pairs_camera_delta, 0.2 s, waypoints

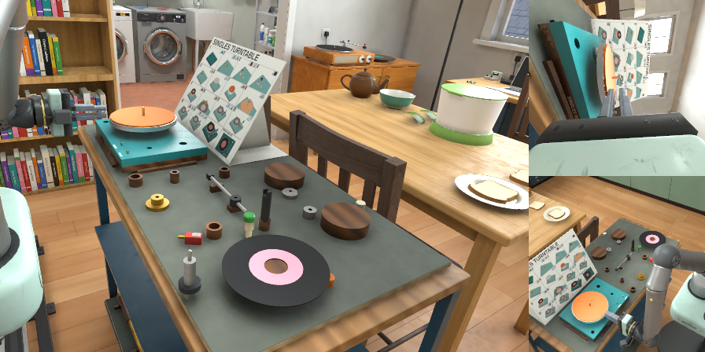R -429 -169 1023, 84 -12 53, 13 -90 -41, 8. Base. Camera 1249, 8 -89 -44

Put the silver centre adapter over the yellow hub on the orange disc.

position x=+8 y=-12 z=-16 rotation rx=+1.7 ry=+3.6 rz=+4.4 grip=+1 | base forward=+0 left=+0 turn_left=+0.0
